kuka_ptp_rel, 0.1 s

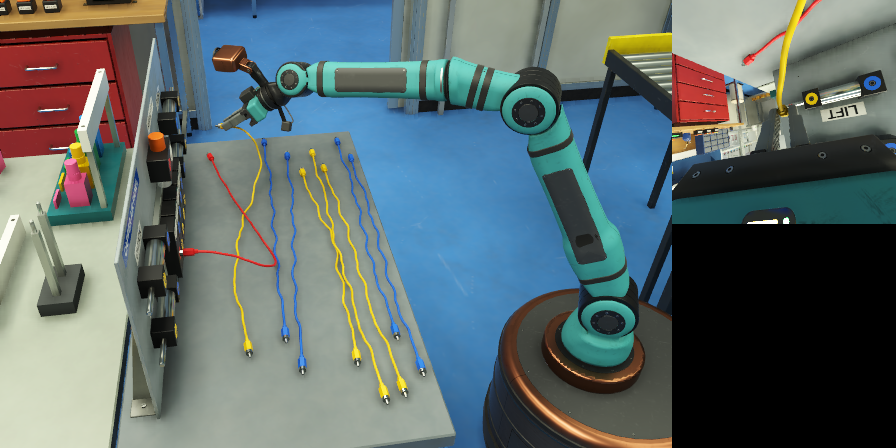R joints 12 24 74 23 30 -29, 1060 -175 1000, 82 2 -57, -2 100 0, 14. Camera 617 1256 1803, 9 -79 -61, -99 -11 0

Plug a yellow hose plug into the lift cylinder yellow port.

PTP_REL {A1 -0.02, A2 0.86, A3 -1.29, A4 2.64, A5 1.80, A6 -3.79}
GRIP(0.0)
